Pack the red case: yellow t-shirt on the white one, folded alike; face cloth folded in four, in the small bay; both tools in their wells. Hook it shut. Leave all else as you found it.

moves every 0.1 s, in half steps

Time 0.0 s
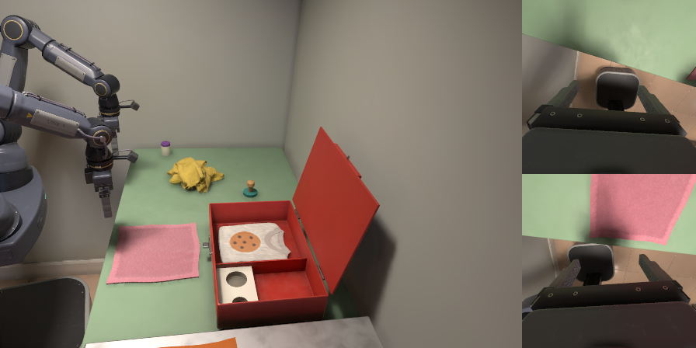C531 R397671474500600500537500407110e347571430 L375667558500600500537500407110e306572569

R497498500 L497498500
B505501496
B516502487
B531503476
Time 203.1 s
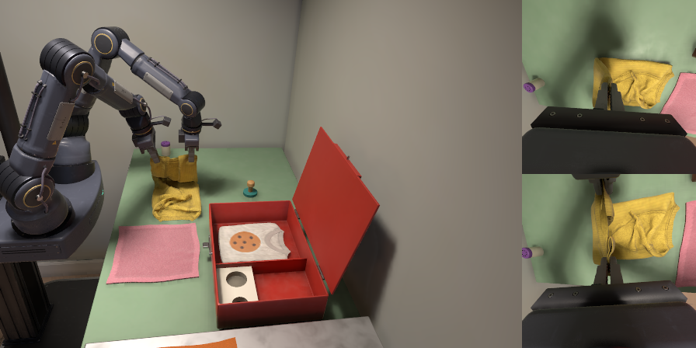C531 R418670540522595523522518404005e390566467 L447670546494598518516519403005e385571551

R509536452509498502500 L509536450508500499500
R510536451507498501500 L509538450508500499500
R511536454507498501500 L509536452508502499500
R511538454507498501500 L509538452508502499500
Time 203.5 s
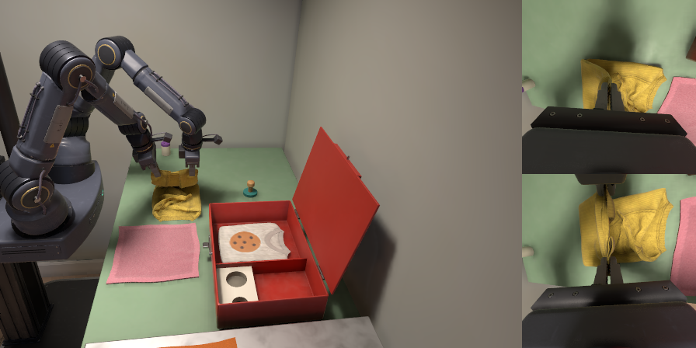C531 R420678530521594529523524406004e392566463 L450678535494597524516525404005e391576541

R508542454507498501500 L508540454507500498500
R506546456507498501500 L505546457507500498500
R505546457506498502500 L507546458507500498500
R505544457504498501500 L505546460507500498500
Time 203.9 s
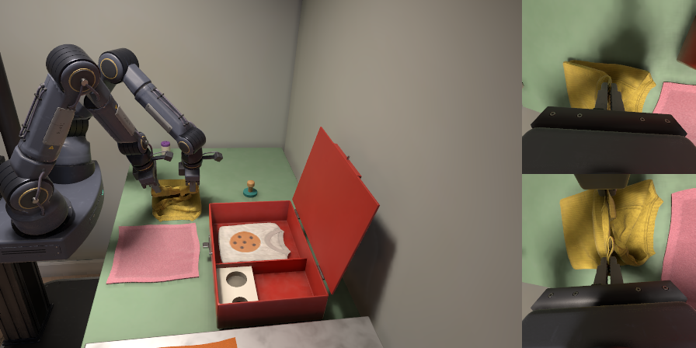C531 R422688520519592534524529407004e395567462 L451688526495595529516530406005e396583531

R503536469503500500500 L505536470
R501530480 L501528480
R502526486 L500524484500500500500
R502522486 L502522486
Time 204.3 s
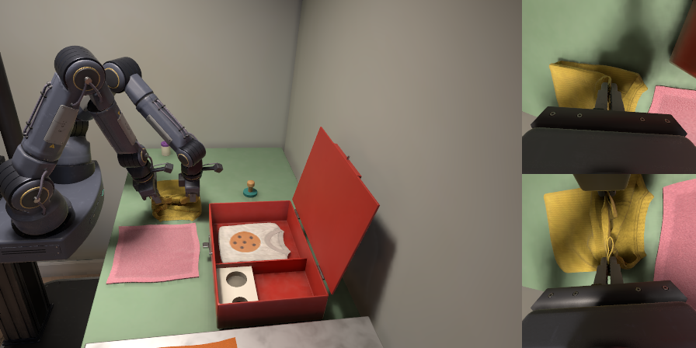C531 R423695515519592534524530407004e396569467 L452695521495595530516531406005e399588526

R499514492 L501514490
hold
R497500500
hold
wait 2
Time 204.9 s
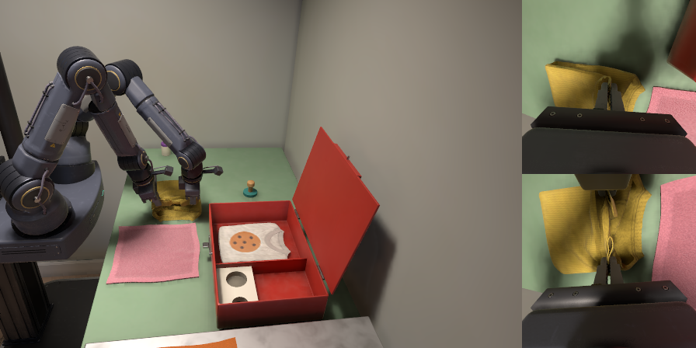C531 R423696515519592534524529407004e396570470 L452696520495595530516531406005e400589525

hold
L497498503
hold
R497500503 L499500502
hold
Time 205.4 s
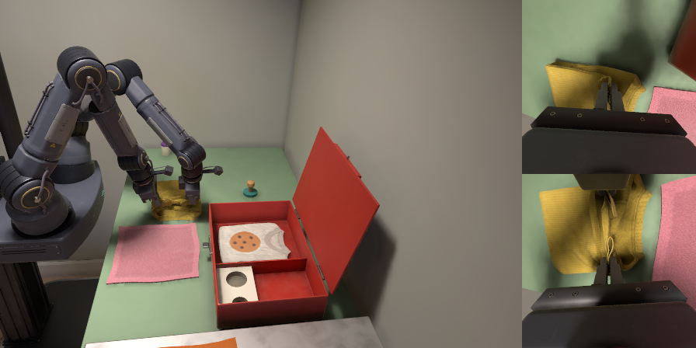C531 R423696515519592534524529407004e396570470 L452696520495595530516531406005e400589525

hold
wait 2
R498498499500500500510 L497498500500500500510
R498498499500500500505 L497498500500500500505
hold
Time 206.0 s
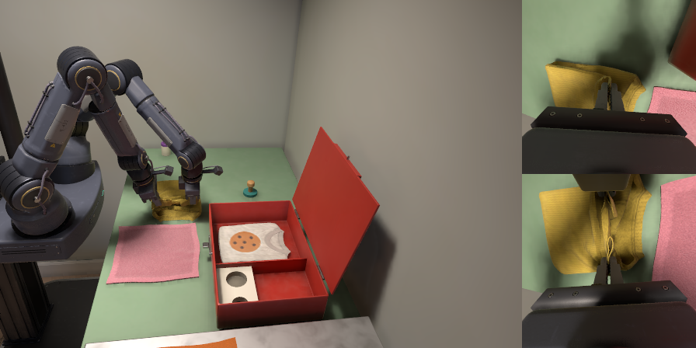C531 R423696515519592534524529407004e396570470 L452696520495595530516531406005e400589525

hold
hold
hold
hold
R497500500
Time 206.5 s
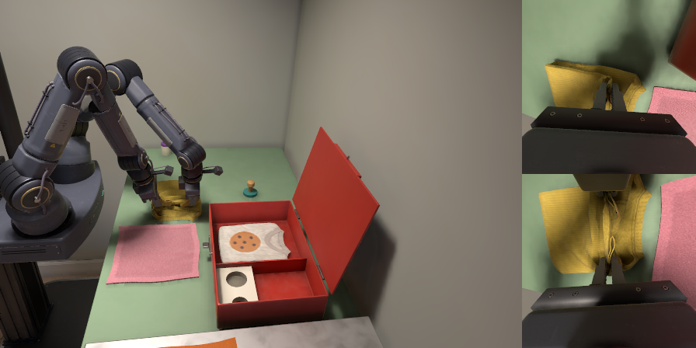C531 R423696515519592534524530407009e396570469 L452696520495595530516531406009e400589525

R497500500501500498510 L499498502500500500509
hold
hold
hold
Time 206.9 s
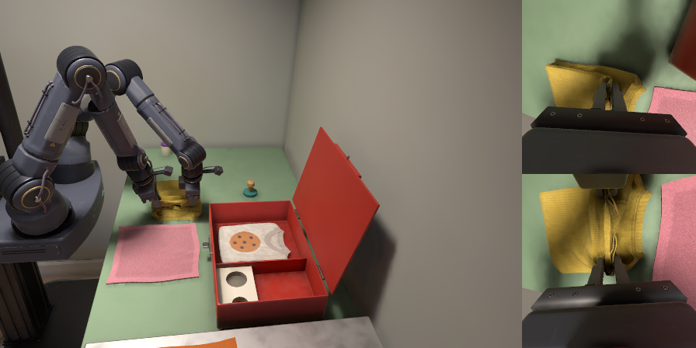C531 R423696515520592535524530408019e396569471 L452696520495595530516531406010e400589525

hold
hold
R499498502500500500509 L498500499500500500510
hold
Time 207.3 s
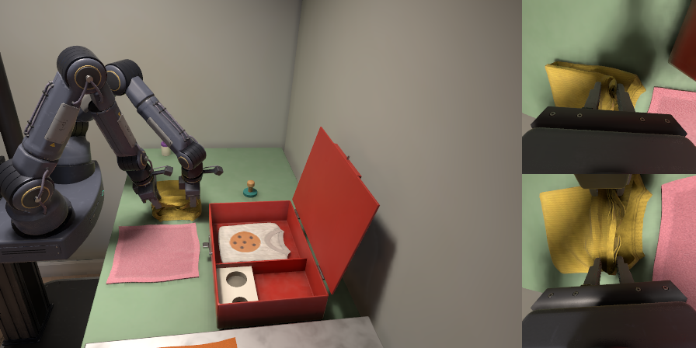C531 R423696515520592535524530408028e396569470 L452696520495595530516531406028e400589525

hold
hold
hold
hold
L499498502
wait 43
R498496496500500500504 L497496497500500500504
R498492490 L498490493
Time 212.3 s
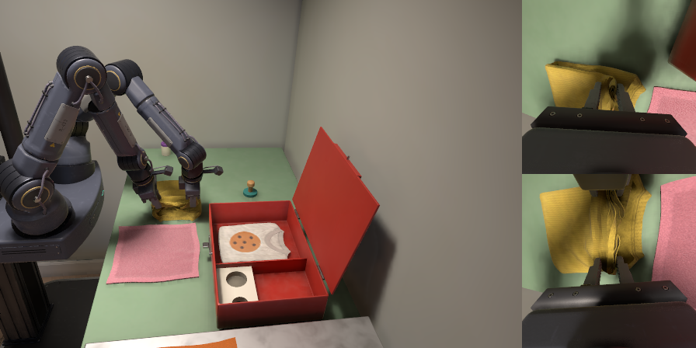C531 R423696514519592535524530408028e396569470 L452696520495595530516531406029e400589525

R499488486500500500508 L501486490500500500508
R502486486 L500486487
R500480487496500502507 L499480492496500499506
R498466487487502502500e509496431 L498466496488500498500
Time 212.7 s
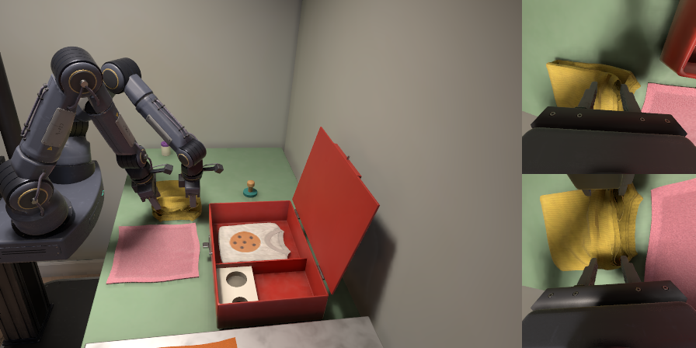C531 R423693512519592534524529407043e397568462 L453693518495595529516530406042e399588525

R496456486482504503507e500494432 L500456500484500497508
R495454488482504503500e493494449 L499454502483500496500
R495464490486504504500 L499462502484500497500
R495482496493502502500
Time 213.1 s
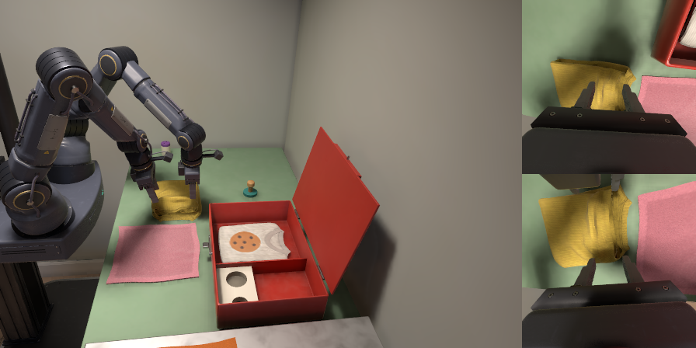C531 R423684509518596521520518404050e395567450 L453684518497599517517517403050e395581533

L497496500
hold
hold
hold
R500486487494486500503 L493488515498500499506
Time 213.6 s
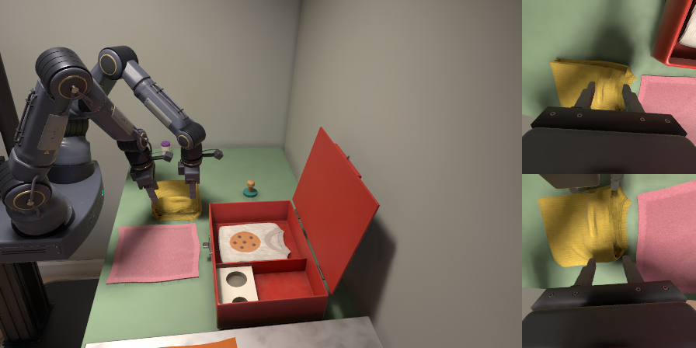C531 R423684509517596521520517404050e395567450 L453684518497599517517517403050e395581534

R502470473489472504504 L487476528494500498513
R503462469489466504500 L483472533491500498500
R502464470489464504500 L483472533493500499516
R503466469489466504500 L483472533493500499500
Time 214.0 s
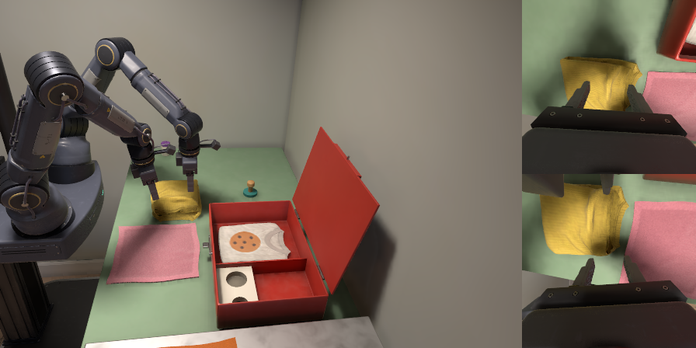C531 R424678503512598517539511409054e394567440 L450679523498599513517513402069e391575541

R503466469488466505503 L483472533493500499507
R503466469486466504500 L483472533493500499500
R503466469487466502500 L483472533493500499506
R505466470489468504500 L483474533493500499500
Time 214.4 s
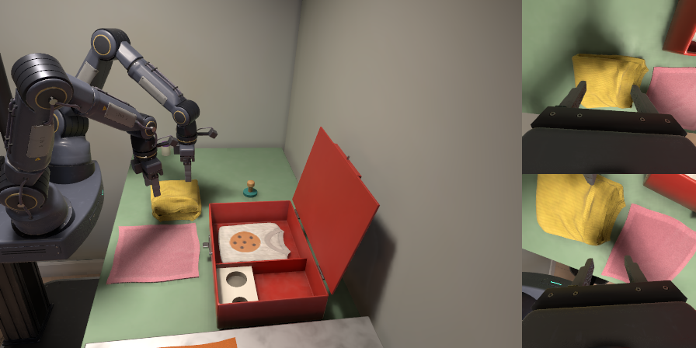C531 R425670496505599509563504422057e391566434 L446673531499600506517507402083e385571549

R504466467489466504503 L483472533493500499507
R503466469487466502500 L483472533493500499500
R505466470487466502500 L484474531493500499500
R511478483493466502500 L483484523
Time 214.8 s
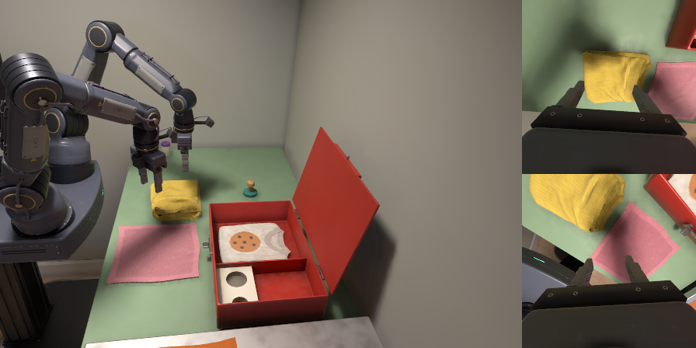C531 R426662489501600501580500441060e388566430 L443667538500600501517501401090e379567557

R520492498497464500500 L484492513498500499504
R522498505500464500500 L484496507
R520498507500464500500 L484496507
R520496504498462499500 L484496507
